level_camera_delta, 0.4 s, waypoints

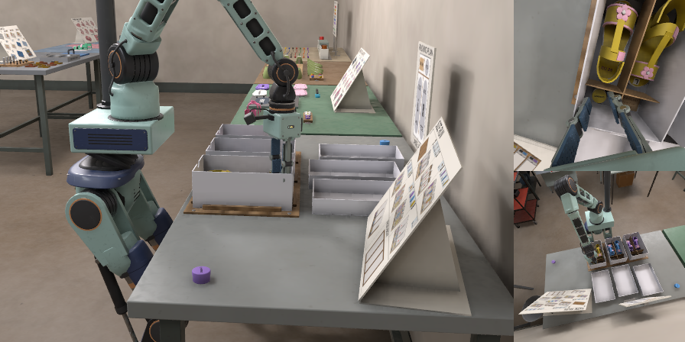R 63 459 1430, 0 100 0, -42 0 91, 39. Base. Camera 524, 0 29 96, 100 0 0

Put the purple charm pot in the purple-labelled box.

R497436491500500500500 B500500500
